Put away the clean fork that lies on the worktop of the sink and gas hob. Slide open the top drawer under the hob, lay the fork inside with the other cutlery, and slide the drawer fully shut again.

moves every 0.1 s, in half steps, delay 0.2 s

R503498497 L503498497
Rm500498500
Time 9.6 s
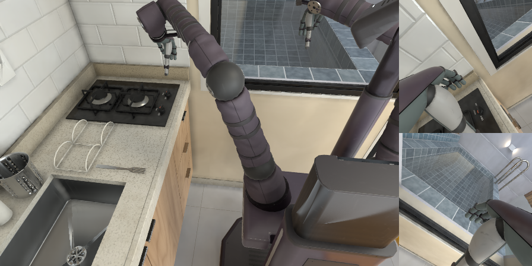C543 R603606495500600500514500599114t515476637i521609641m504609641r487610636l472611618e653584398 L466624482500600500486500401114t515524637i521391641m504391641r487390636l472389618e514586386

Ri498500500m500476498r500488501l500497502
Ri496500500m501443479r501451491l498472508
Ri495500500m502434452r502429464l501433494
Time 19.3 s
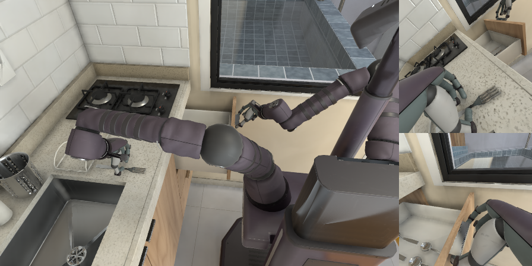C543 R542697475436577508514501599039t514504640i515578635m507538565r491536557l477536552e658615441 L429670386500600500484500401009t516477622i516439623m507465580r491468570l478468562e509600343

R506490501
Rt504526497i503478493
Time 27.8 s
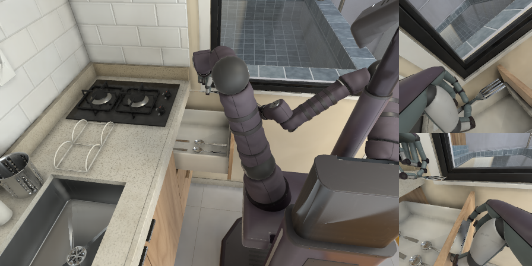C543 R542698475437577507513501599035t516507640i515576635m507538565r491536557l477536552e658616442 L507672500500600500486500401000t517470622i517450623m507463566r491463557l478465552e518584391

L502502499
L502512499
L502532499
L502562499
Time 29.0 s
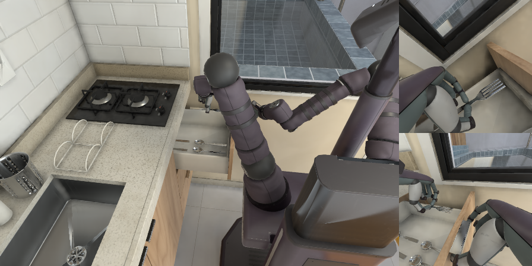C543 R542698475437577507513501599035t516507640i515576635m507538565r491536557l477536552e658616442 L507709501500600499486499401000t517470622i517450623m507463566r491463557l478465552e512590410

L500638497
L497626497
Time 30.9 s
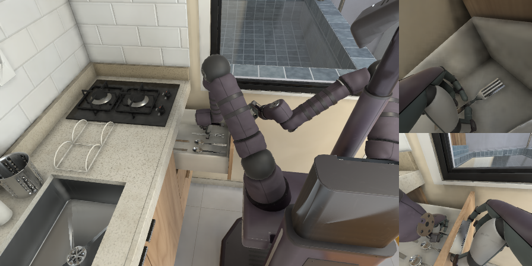C543 R542698475437577507513502599035t516507640i515575635m507538565r491536557l477536552e658616442 L507745501500600500486500401007t516476622i516442623m507464568r491465559l478466554e511606438

L505440496m499500507r500502506l500501506
L506412498i500500499m499500506r500500504
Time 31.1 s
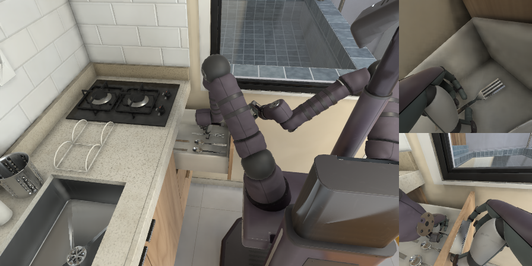C543 R542698475437577507513502599035t516507640i515575635m507538565r491536557l477536552e658616442 L507744501500600500486500401007t516476622i516441623m507465574r491467565l478467557e511605437

L504384499r500500503
L504368499
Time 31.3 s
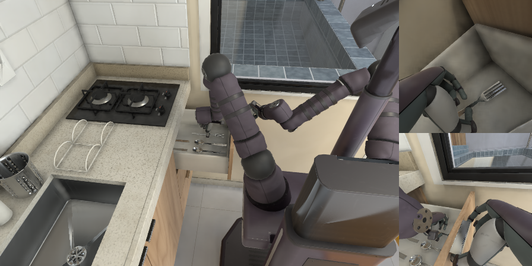C543 R542698475437577507513502599035t516507640i515575635m507538565r491536557l477536552e658616442 L507738500500600500486500401007t516476622i516441623m506465578r491468568l478468561e512602433

L503358497
L502354499
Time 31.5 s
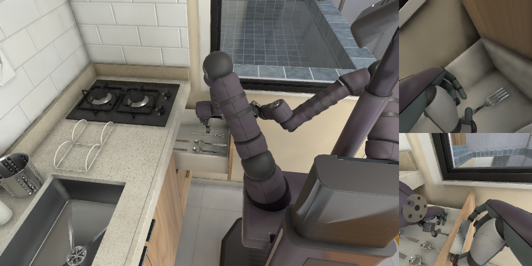C543 R542698475436577507513502599035t516507640i515575635m507538565r491536557l477536552e658616442 L507728500500600500486500401007t516476622i516441623m506465579r491468570l478468562e513596425

L500354497
L499354498500500500500
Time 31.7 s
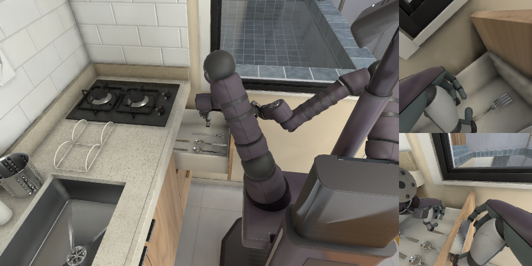C543 R542698475436577507513502599035t516507640i515575635m507538565r491536557l477536552e658616442 L507717501500600500486500401007t516476622i516441623m506465579r491468570l478468562e513592416

L500354497
R503494500 L503354497
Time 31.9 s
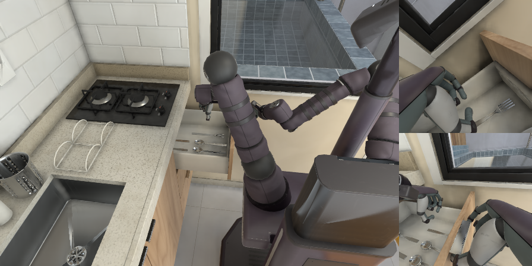C543 R542698475437577507513502599035t516507640i515575635m507538565r491536557l477536552e658616442 L507702500499600500486500401007t516476622i516441623m506465579r491468570l478468562e513589407

R493494504 L503354497
R477494503e483520517 L500354497
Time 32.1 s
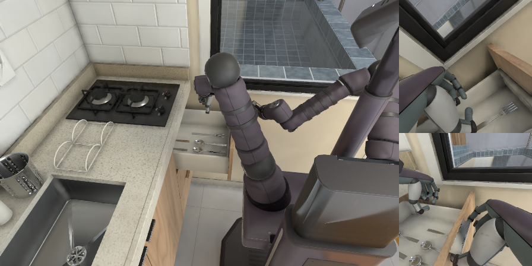C543 R542698475436577507513502599035t516507640i515575635m507538565r491536557l477536552e658616442 L507691500499600500486500401007t516476622i516441623m506465579r491468570l478468562e515587400

R447494507e465544536 L499354496e525486446
R415494513t507524498i502483496e442566553 L491356489
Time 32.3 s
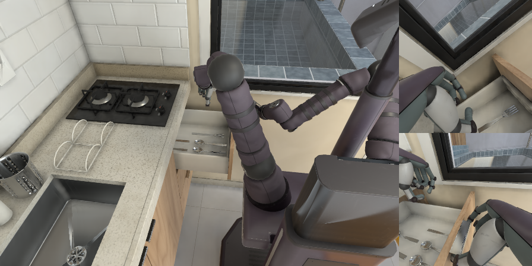C543 R540698475437577507513502599035t514506639i515575635m507538565r491536557l477536552e658616442 L507679500500600500486500401007t516476622i516441623m506465579r491468570l478468562e516585394

R387494517e411564549 L480362475
R370494518 L463372458
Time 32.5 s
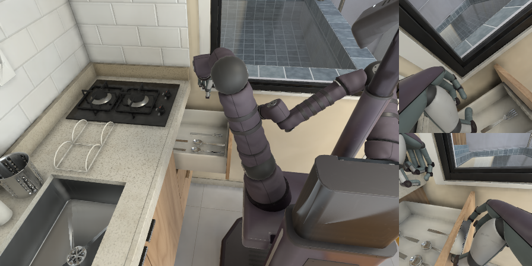C543 R533698476437577507513502599035t515506640i515574635m507538565r491536557l477536552e655621446 L506668500500600500486500401007t516476622i516441623m506465579r491468570l478468562e519584390

R362494520 L445390439
R359494520 L429408423
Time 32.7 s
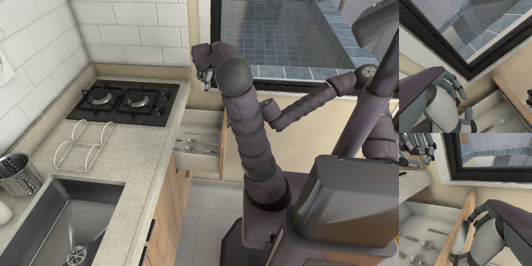C543 R526698477437577507513502599035t515506640i515574635m507538565r491536557l477536552e647626450 L504660498499600500486500401007t516476622i516441623m506465579r491468570l478468562e520583386

R357494521 L419424411
R359494520 L414436405
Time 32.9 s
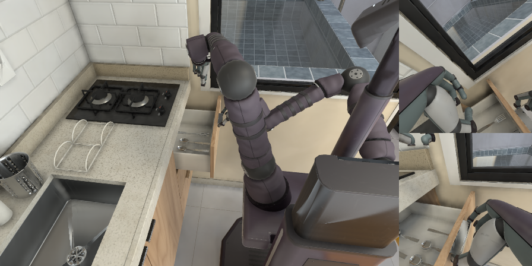C543 R512698479437577506513502599034t515506640i515574635m507538565r491536557l477536552e637629451 L497651490500600500486500401007t516476622i516441623m506465579r491468570l478468562e522583381

R362494520 L412442402
R370494518 L410446400
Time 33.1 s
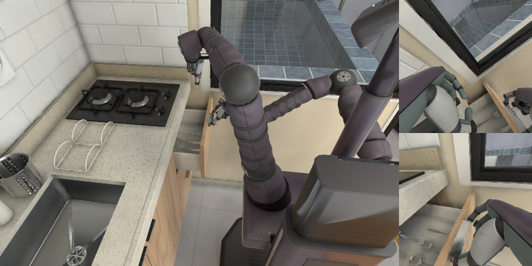C543 R501698481437577506513502599034t515507640i515574635m507538565r491536557l477536552e626632451 L490646483500600501486500401007t516476622i516441623m506465579r491468570l478468562e523583376

R392494516 L410446400
R415494513 L412446402
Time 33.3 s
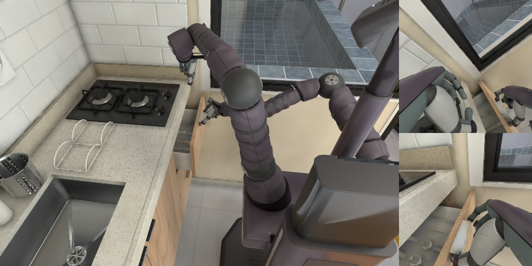C543 R493698482437577506513502599034t515507640i515574635m507538565r491536557l477536552e617634449 L485643477500600501486501401007t516476622i516441623m506465579r491468570l478468562e523583372

R442494508 L416448406
R461494506 L425452414
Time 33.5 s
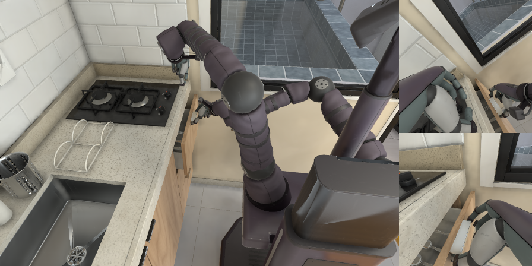C543 R485698483437577506513502599034t515507640i515574635m507538565r491536557l477536552e609637448 L477638469500600501486501401007t516476622i516441623m506465579r491468570l478468562e524584369

R475494505 L441464432
R483494504 L461474452
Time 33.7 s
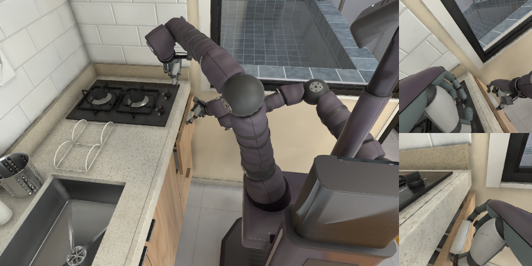C543 R481698483437577506513502599034t515507640i515574635m507538565r491536557l477536552e606638446 L469634461500600501486501401007t516476622i516441623m506465579r491468570l478468562e524584368

R487494503 L478484474
R490494503 L491492486
